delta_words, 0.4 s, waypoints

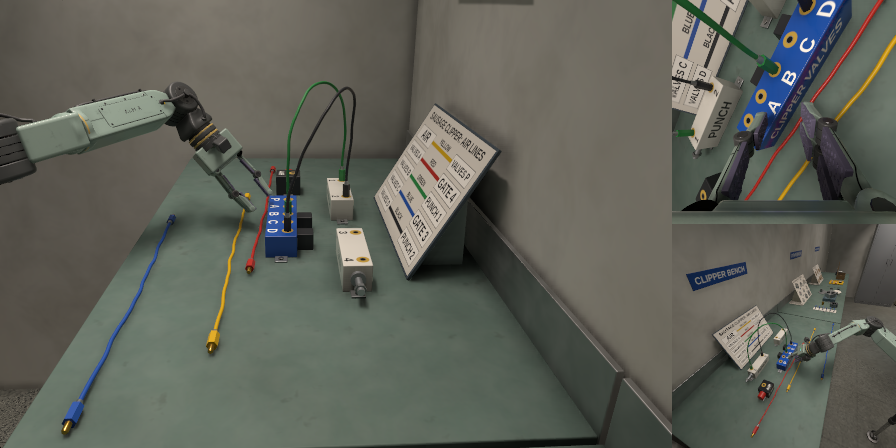R -162 386 1087, 64 76 -8, -67 51 -53, 40. Base. Camera 452, 1 38 93, 100 -2 0

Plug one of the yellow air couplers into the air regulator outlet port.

R left 24 up 7 away 67 tipaway 10 cw 13 tipleft 23 B500500500
